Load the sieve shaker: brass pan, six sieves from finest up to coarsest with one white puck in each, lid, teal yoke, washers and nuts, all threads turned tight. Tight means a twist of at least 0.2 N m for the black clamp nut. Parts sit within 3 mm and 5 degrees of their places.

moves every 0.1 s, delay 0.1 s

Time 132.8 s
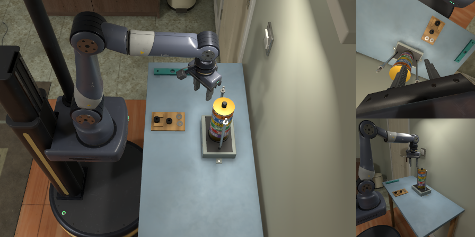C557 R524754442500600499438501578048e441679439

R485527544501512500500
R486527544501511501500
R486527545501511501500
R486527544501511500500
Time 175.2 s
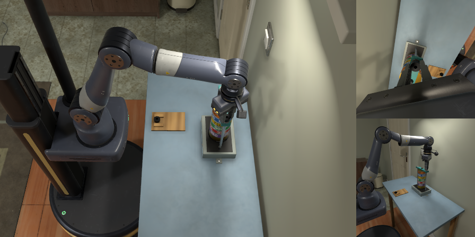C557 R545754414500600500406500467025e463687430

R498499499500554500500
R498499499500555500500
R498499499500554500500
R498499499500554500500
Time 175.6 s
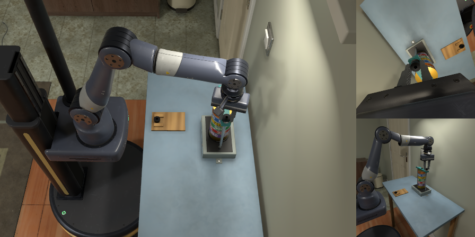C557 R545754414500600500412500547025e463687430

R498499499501554500500
R498499499501554500500
R498499499500555500500
R497499499500554501500
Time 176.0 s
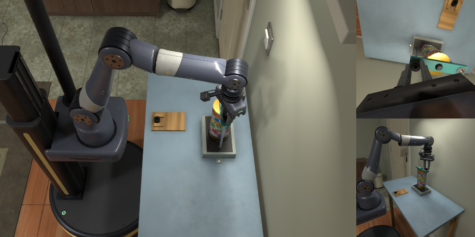C557 R545754414500600500475500597025e463687430

R497499500501554501500
R497499500501554500500
R497499500501554500500
R497499500501553501500
